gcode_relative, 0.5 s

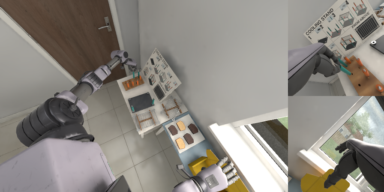R 427 -211 1128, 62 -24 -75, 75 -7 65, 96, tips 15 -12 123, 26 105 124, 5 106 125, -16 106 122, -40 102 103. L 472 626 944, 0 0 -100, -97 26 1, 0, tips 14 -38 124, 21 -55 125, 5 -44 69, -11 -40 61, -27 -38 55. Base. Head 55 65. Camera 195 50 1722, 24 35 -90, 82 -57 0

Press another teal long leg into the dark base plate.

T2 G91 G1 X-23.6 Y-25.3 Z70.1 A-0.7 B0.0 C-15.3 S0.0
T2 M100 (thumb) 1.0 -2.7 -0.5
T2 M100 (index) -0.1 2.6 -1.3
T2 M100 (middle) 0.0 -0.1 -4.3
T2 M100 (ring) 0.0 -0.5 -1.6
T2 M100 (little) 0.0 -0.5 -2.1
